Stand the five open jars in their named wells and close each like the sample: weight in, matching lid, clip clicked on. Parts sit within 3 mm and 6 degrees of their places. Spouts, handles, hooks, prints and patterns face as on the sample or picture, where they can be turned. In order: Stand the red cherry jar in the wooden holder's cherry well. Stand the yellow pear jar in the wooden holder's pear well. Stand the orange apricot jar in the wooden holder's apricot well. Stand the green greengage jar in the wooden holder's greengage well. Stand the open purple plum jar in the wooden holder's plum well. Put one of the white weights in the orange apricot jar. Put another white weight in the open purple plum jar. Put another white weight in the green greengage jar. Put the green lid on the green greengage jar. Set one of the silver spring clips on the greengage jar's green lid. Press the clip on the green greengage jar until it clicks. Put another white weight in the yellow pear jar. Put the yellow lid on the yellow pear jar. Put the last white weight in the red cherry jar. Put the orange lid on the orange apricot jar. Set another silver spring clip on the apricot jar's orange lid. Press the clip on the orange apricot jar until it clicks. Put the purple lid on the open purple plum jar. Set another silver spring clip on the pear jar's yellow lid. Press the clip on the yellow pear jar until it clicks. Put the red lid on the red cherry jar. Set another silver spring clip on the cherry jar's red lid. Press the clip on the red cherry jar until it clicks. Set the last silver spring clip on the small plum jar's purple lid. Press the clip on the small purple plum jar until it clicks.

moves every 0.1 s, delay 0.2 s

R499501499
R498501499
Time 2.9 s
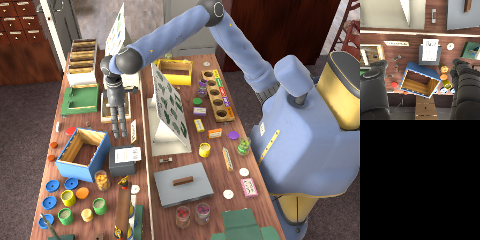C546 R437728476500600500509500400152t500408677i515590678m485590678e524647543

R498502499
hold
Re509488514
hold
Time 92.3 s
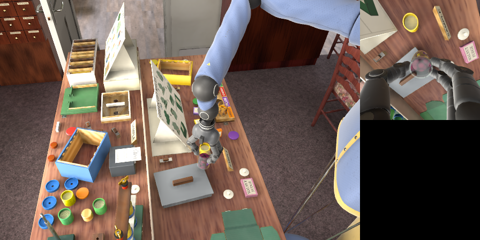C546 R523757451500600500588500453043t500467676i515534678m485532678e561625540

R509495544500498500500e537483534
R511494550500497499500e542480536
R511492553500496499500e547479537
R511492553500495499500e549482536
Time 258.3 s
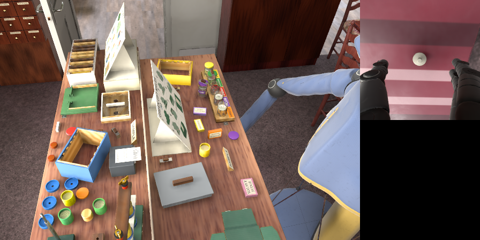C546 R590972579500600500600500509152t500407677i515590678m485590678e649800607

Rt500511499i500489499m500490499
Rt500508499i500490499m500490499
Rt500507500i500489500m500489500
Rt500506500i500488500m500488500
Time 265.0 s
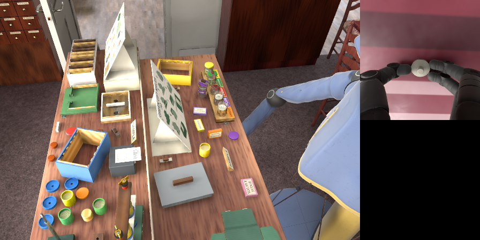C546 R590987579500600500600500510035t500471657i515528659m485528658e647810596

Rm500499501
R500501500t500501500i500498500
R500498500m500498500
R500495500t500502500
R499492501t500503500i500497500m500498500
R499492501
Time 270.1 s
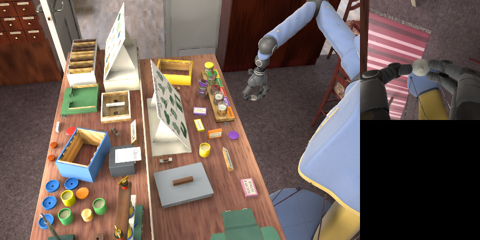C546 R608791583499600500592501539032t500472658i515527660m485526660e687683648

R498444500500491499500e527469495
R497444500499491499500e528465492
R493443500499490499500e527460489
R488447500500490499500e522457485
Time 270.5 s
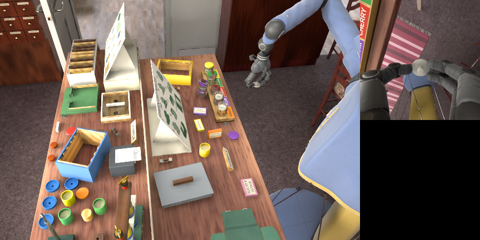C546 R608767583499600500585500552032t500472658i515527660m485526660e691668644

R476454498500491499500e512450478
R464465496500491499500e502444470
R452479495500492499500e490445465
R445492495500493500500e481455465
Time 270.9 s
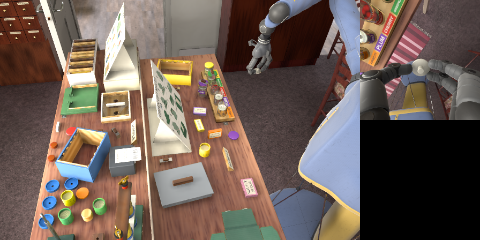C546 R601745583500600500577500564032t500472658i515527660m485526660e689645632

R441501496500495500500e473474474
R441506496500497501500e469493485
R441511496e467505491
R444516496e467510494
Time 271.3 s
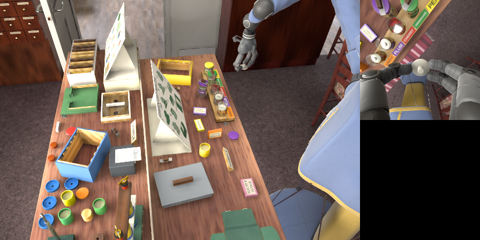C546 R579742581502600500571499570032t500472658i515527660m485526660e670631618

R452527496e471516498
R462537496
R476540498
R487535499
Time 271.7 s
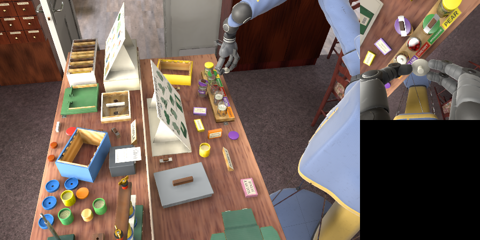C546 R557749580501600500570499571032t500472658i515527660m485526660e651637613

R495526499
R498517499i500495498
R499508500
hold
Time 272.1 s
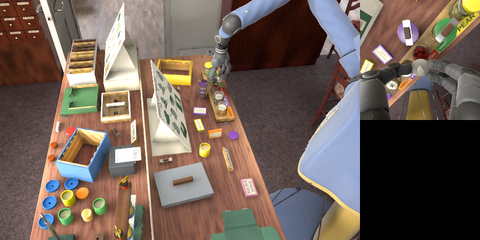C546 R552761579501600500571500571032t500472658i515527660m485526660e646643615

hold
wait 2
R498502500
R497502500
hold
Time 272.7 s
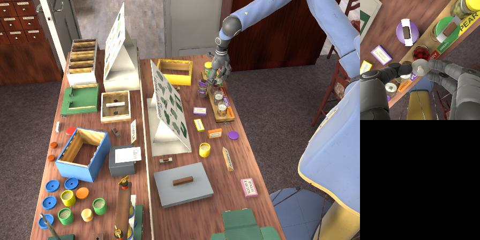C546 R552762579500600500571500571032t500472658i515527660m485526660e646644615

hold
hold
R495503504
R492506508
R492512508
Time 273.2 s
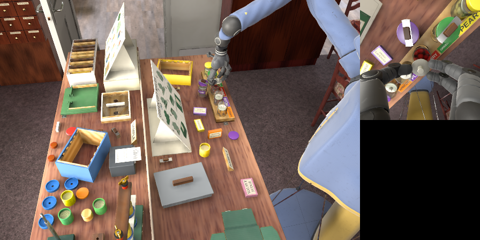C546 R552763579500600500571500571032t500472658i515527660m485526660e646644615

R494516506
R496515503
R497510501
R498506500
